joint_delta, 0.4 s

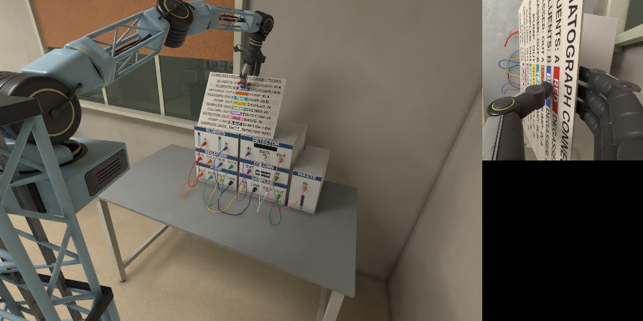R joints 11 66 -51 36 61 92 -25, 930 -316 582, 13 24 -96, 97 -22 8, 29, tips 0 -28 176, 30 25 178, 0 24 178, -30 22 178. Torso joints 796. Base. Camera -340 -492 774, 88 13 -45, 16 -99 4

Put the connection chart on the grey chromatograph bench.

R500500500499500500500493t500499500i500492500m500492500r500490500 B500500500
